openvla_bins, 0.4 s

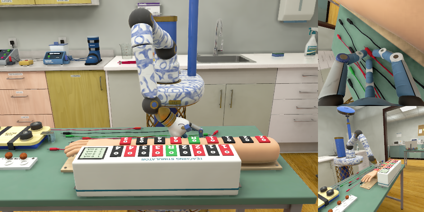R 158 156 981, 74 64 22, -68 69 26, 18, tips 0 -19 147, 15 4 145, -16 3 145. Base. Camera 1297, -2 -94 -34

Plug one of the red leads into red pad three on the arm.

128 128 128 128 128 128 0 128 128 128 126 127 126 131 127 126 128 128 128
